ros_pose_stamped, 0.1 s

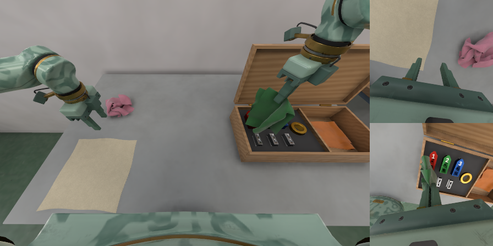R 429 -280 242, 0 0 -100, 45 -89 0, 3. L 433 319 122, 0 0 -100, 100 -1 0, 48. Base. Head 0 54. Camera 160 0 492, 58 0 -81, 0 -100 0
right_pose: {position: {x: 0.4294, y: -0.2804, z: 0.2418}, orientation: {x: 0.973, y: 0.230, z: -0.001, w: 0.002}}
right_gripper: {position: 0.0027}
left_pose: {position: {x: 0.4334, y: 0.3189, z: 0.1218}, orientation: {x: -0.712, y: -0.702, z: 0.000, w: 0.001}}
left_gripper: {position: 0.0480}
base: {forward: 0.0000, left: 0.0000, turn_left: 0.000}
head: {pan: 0.001, tilt: 0.950}

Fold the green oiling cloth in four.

right_pose: {position: {x: 0.4291, y: -0.3039, z: 0.2406}, orientation: {x: 0.988, y: 0.152, z: -0.002, w: 0.002}}
right_gripper: {position: 0.0056}
left_pose: {position: {x: 0.4334, y: 0.3190, z: 0.1218}, orientation: {x: -0.712, y: -0.702, z: 0.000, w: 0.001}}
head: {pan: 0.000, tilt: 0.950}
